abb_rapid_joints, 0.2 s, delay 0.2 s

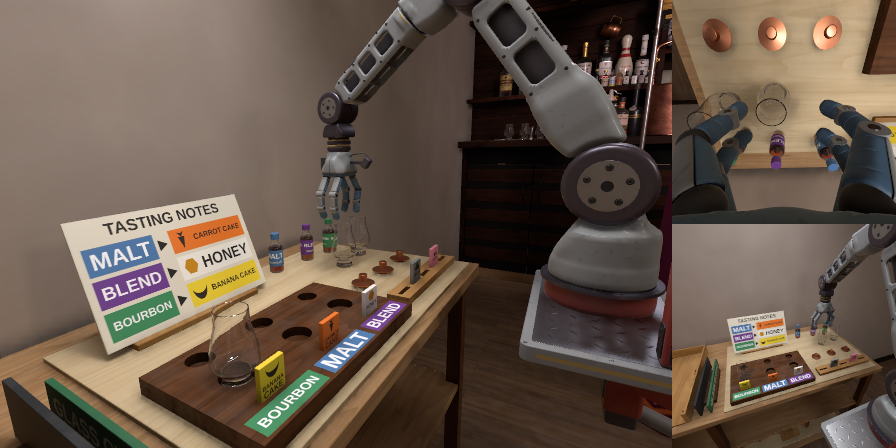R joints 7 28 100 0 52 -96, 844 -71 164, 1 1 -100, 3 100 1, 80, tips 19 -48 146, 18 48 146, -18 48 146, -18 -48 146. Torso joints 378. Base. Camera 361 754 336, 51 -84 -21, -86 -51 -3
MoveAbsJ [7.4,27.7,100.2,0.4,51.9,-95.8], vmax, fine, tool0;
g_MoveTo 79.6;
Set_thumb [18.9,-47.7,146.4];
Set_index [18.4,47.9,146.5];
Set_middle [-18.4,47.9,146.4];
Set_ring [-18.4,-48.0,146.3];
Set_torso [377.5];
Set_base [0.0,0.0,0.0];

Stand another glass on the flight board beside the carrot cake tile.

MoveAbsJ [8.8,28.3,99.1,0.1,52.3,-96.9], vmax, fine, tool0;
g_MoveTo 80.0;
Set_thumb [18.8,-48.0,146.4];
Set_index [18.4,48.2,146.5];
Set_middle [-18.4,48.2,146.4];
Set_ring [-18.4,-47.7,146.3];
